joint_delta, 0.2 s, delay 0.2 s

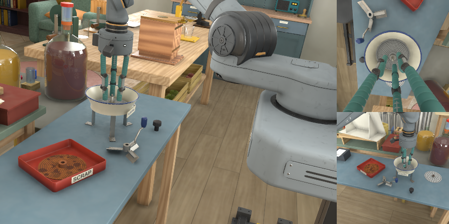R joints 6 29 56 74 -16 58 -14, 590 -279 121, 0 0 -100, 60 80 0, 34. Torso joints 681. Camera 168 738 550, 21 -90 -39, -95 -28 12

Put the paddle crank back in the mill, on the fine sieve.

R486513409570494523460500
